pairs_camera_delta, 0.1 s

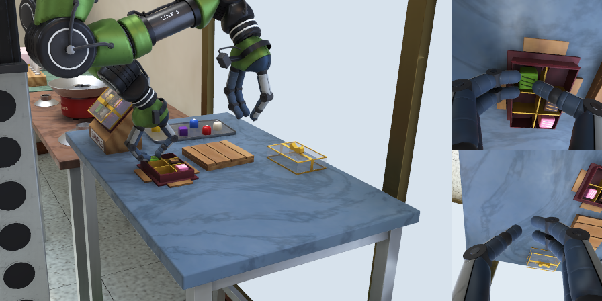R 47 -81 1084, -2 94 34, -75 -24 62, 12, tips 0 -15 145, 12 14 147, -12 14 147. L -183 20 1305, -1 94 35, 87 -16 46, 14, tips 0 16 129, 12 -16 131, -12 -16 131. Base. Camera 490, 2 -94 -34

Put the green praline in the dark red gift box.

R: position x=+0 y=+0 z=+0 rotation rx=+0.0 ry=+0.0 rz=-0.1 grip=-1 thumb thumb_x=+0 thumb_y=+0 thumb_z=+0 index index_x=+0 index_y=+0 index_z=+0 middle middle_x=+0 middle_y=+0 middle_z=+0 | L: position x=+0 y=+0 z=+0 grip=+4 thumb thumb_x=+0 thumb_y=+2 thumb_z=+0 index index_x=+0 index_y=-2 index_z=+0 middle middle_x=+0 middle_y=-2 middle_z=+0 | base forward=+0 left=+0 turn_left=+0.0
